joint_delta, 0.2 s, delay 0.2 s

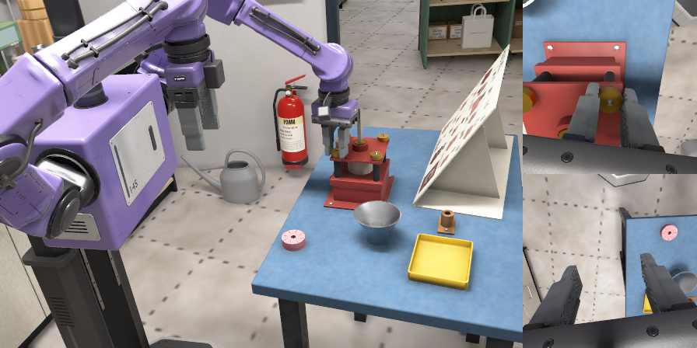R joints 154 45 71 110 95 128 -163, 340 -153 368, 0 0 -100, 0 100 0, 66. L joints 153 -12 -3 101 32 -63 82, 509 214 140, 0 0 -100, -95 32 0, 26. Torso joints 668. Base. Camera 634 -855 710, -24 83 -50, 97 22 -11

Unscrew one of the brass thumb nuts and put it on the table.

L499496498500506501533475 B500500500
